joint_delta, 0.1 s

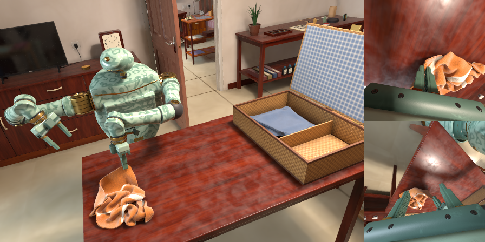R joints 121 97 -72 127 161 -113 32, 374 -348 1001, 18 42 -89, -70 69 19, 70. L joints 103 -9 -77 74 115 -120 40, 530 -122 881, 15 -6 -99, 98 16 14, 4. Torso joints 171. Base. Camera 1452 -129 1596, -82 26 -51, 36 93 -10

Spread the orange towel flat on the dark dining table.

L526522527525517500489498 B500500500
